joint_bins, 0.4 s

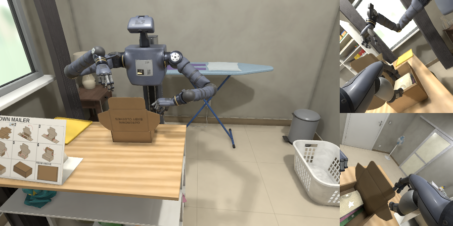R joints 86 40 -59 111 66 -78 37, 557 -85 329, 20 10 -98, 84 49 22, 33, tips 15 23 124, 24 71 126, 6 71 125, -10 40 66, -21 39 59. L joints 35 50 -31 101 117 -68 -62, 476 148 144, 3 -51 -86, -4 86 -51, 28, tips 15 -25 124, 24 -69 126, 6 -68 125, -10 -40 66, -21 -39 60. Torso joints 621. Base. Camera 1597 385 745, -87 -13 -47, -12 99 -3

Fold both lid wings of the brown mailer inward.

143 91 106 120 76 97 197 87 128 128 128 128 128 128 128 128 128 128 128 128 128 128 128 121 119 124 123 134 139 114 76 128 128 128 128 128 128 128 128 128 128 128 128 128 128 128 127 128 128 128
